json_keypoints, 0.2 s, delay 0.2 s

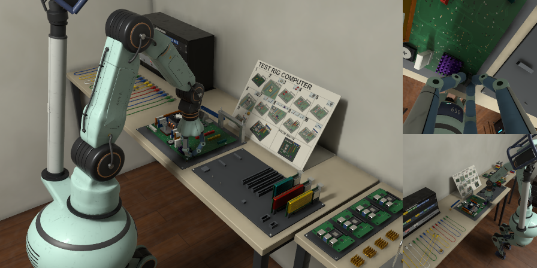R 335 58 32, 1 0 -100, -1 -100 0, 10, tips 0 -17 147, 8 7 145, -8 7 145. Base. Camera -385 -991 891, 50 69 -52, 81 -59 0
{"arm": {"points": [334.4, 58.3, 152.2, 335.4, 73.5, 32.2, 335.0, 43.3, 32.2], "thumb": [0.0, -17.3, 146.7], "index": [8.5, 7.0, 144.7], "middle": [-8.5, 7.0, 144.6]}, "base": [0.0, 0.0, 0.000]}

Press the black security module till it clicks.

{"arm": {"points": [334.3, 58.3, 158.9, 335.4, 79.0, 38.9, 334.9, 37.6, 38.9], "thumb": [0.0, -19.3, 146.7], "index": [15.5, 9.0, 146.7], "middle": [-16.0, 9.9, 146.5]}, "base": [-0.2, 0.2, 0.000]}
